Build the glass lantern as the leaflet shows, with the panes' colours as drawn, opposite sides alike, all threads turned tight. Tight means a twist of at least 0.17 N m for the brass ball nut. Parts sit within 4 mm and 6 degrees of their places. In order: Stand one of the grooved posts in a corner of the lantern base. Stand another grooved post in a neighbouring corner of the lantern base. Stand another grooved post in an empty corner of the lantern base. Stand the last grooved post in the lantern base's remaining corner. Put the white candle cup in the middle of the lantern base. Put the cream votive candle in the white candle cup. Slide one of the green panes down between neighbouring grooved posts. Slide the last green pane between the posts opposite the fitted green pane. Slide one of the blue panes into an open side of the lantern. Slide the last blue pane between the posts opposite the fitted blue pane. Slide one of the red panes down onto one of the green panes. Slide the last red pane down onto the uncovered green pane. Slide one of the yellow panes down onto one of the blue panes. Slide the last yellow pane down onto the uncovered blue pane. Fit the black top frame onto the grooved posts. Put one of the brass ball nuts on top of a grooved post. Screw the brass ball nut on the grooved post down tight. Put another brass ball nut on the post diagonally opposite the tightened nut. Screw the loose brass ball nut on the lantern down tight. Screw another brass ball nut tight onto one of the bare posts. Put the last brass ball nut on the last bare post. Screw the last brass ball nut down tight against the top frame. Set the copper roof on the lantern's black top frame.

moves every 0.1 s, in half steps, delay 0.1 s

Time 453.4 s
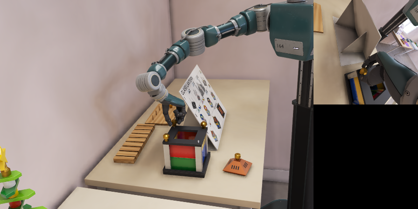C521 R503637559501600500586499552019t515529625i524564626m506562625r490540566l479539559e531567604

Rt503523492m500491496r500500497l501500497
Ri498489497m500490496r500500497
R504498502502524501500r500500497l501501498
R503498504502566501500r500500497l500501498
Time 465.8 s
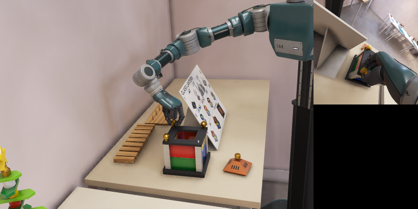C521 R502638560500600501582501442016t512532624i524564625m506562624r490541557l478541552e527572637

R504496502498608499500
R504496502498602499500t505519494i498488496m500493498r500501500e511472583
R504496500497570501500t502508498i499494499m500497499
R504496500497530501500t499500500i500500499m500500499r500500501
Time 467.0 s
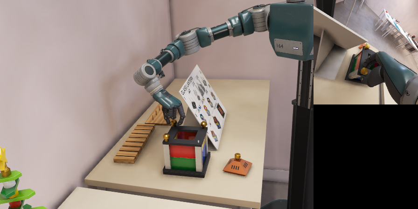C521 R502638560501600499592499460029t514526624i524570625m506569625r490540560l478540555e527573628

R504498500501392503500t501505500i500495500m500495500
R504496500503392504500t500500499i500494500m500495500
R504498500504420502500m500495500
R503498499504462502500t500508498i499498499m500499499
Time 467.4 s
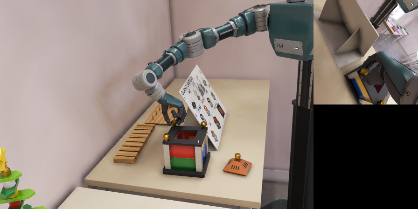C521 R503638560501600499590500544020t515528625i524563626m506563626r490540566l479539559e531570605

Rt501518495i499495497m500497497r500501498l500500498
Rt502520495i498493497m500495497r500500497l501500497
Ri499491497
R505498503502526501500t503519494i498489497m499492497r500500497l501501497
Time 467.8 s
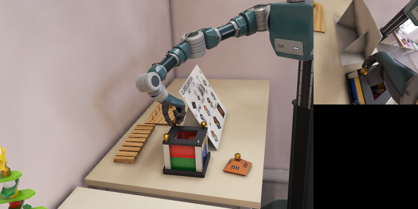C521 R503638559501600500586499552018t515531624i524564625m506563625r490540564l479539557e532570604

R504498502500568500500t503520493m499491496r500500497e491504534
R504498502500598500500t503523492i498488496m499490496r500500497l500500498
R504498502500608500500m500491496r500500497l500500498
R504498502498608499500l500500498e486510608
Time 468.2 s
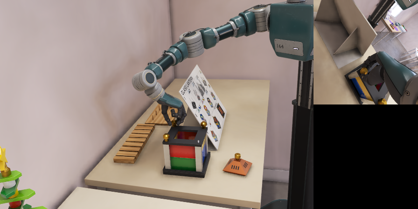C521 R502638559500600501599500513017t514532624i524564625m506562625r491540560l479540554e529571612

R504498502498608499500t504522492r499501498l500501498
R504498502500608500500
R504498502500610500500e506502614
R504498502498608499500t505522492r500501499l500501499
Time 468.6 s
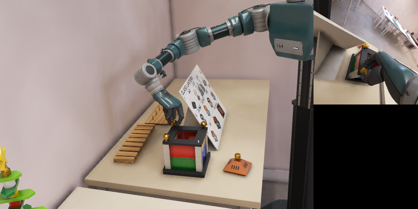C521 R502638560500600501573501432016t514532624i525564625m506563625r490541557l479541552e528573641

R504498502497606501500e513480592
R504496500497582501500t502511497i498493498m500495498e507470560
R505496498496544498500t499500500i500499500m500499500r500499501l500499501
R504496497498494499500t500499500i500501500m500501500
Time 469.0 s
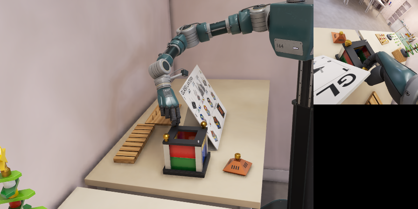C521 R502638560500600501516501401017t514532624i524564625m506563625r490541557l478542551e529568655

R503498499499444502500t500499500m500501500e495530461
R503498499499412502500t500498500i500502500m500502500
R505500498500398500500t500497500i500502500m500502500
R505498498502392501500t500495500i499504500m500505500r500500502l501500502
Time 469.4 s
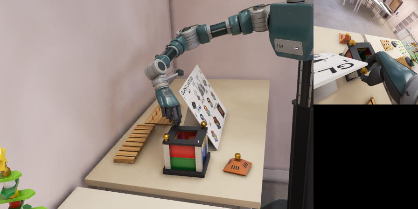C521 R502638560500600500556500417022t514529624i525567626m506566625r490540558l478540552e528573643

R505498498502392501500t501496500i499502500r500501504l500500502
R504498497502392501500t501506500i499493500m500495500r500500508l501499507e504490371
R504500497501392503500t501506500i500493500m500495500
R505498498501392503500t501505500i500493499m500495500
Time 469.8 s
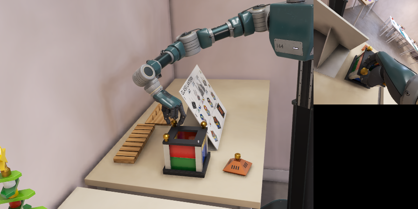C521 R503638560501600500596499473026t514527624i524568626m506568625r490540562l478540556e528573624

R505498498502392501500t500499500i500498499m500495500e523484399
R505496498504408502500
R503496499503448504500m500495500
Rt500509498i499495499m500499499r500500499l500500499
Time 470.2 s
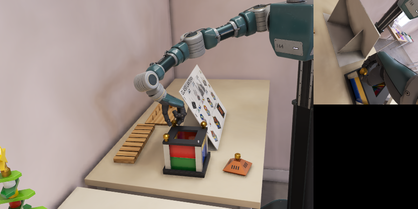C521 R503638559501600500587499550020t515527625i524564626m506561626r490540566l479539560e531570605

Rt501518495i498491498m500495497r500500497l500500497
Rt503525492i498487496m500491495
R502498501502516501500t503523492r500500497l501500497
R501498503502556501500r500500497
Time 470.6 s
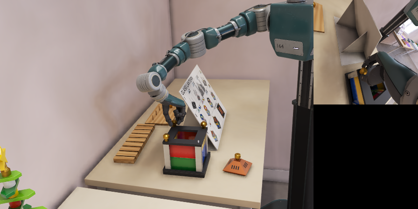C521 R503638559500600500586500551016t514531624i524564626m506560625r490540563l479539557e531570604

R500500504500592500500t503520493i498488496r500500497l501500498
R502498505500606500500t503515495i498490497m499493497r500500497l500500498e483510588
R502498505500608500500t504518494i498489496m499492496r500500497l500500498
R502498505500608500500t506520493i497488496m500490495l500500498
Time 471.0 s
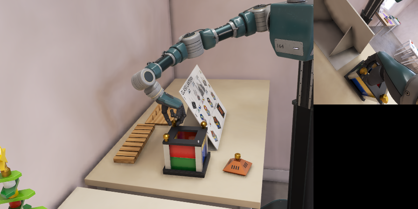C521 R503638559500600500599500489016t513531624i525563626m506561625r490540560l479540554e528573621

R503498504500608500500t506522493r500501498l500501498e497506618
R503498504500608500500
R503498504498608499500i498487496l500501499
R503498504497606501500r499501499l500501499e512484597
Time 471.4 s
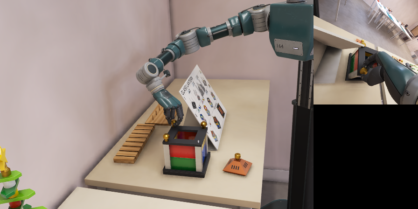C521 R502638560500600501563501422016t513531624i524564626m506561625r491541558l479540552e528573645

R505498503497592501500t504514496i498491497m499493497r500501499
R506498501498556499500t500503499i499498499m500498499r500500501l500499500e504478536
R504498500498510499500t499499500i499500500m500501500r500499501l500499501
R504498500500458500500t500498500i500501500e499526472
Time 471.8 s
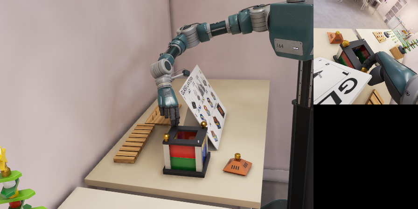C521 R502638560500600500515500401018t513531624i524565626m506562625r490541557l478541552e530569655

R504498500501420503500t500498500i500501500m500501500
R504500500500400500500t500497500i500501500m500502500
R504500500500394500500t501495500i500504499m500505499r500500502l501500502
R505500498500392500500i499504499m500505499l501498503e493498379
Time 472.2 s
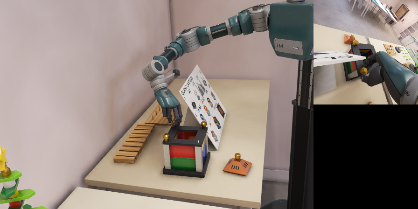C521 R502638560500600500567500426024t513528624i524568626m506566625r490540558l478540552e528575638

R505498498501392503500t502504500i500495500m500501500r500500508l501499507
R504496497501392503500i500496500m500501501
R505498498503392504500i500495500m500501500
R505498498503392504500t500501500i500494500l500500501e519484395
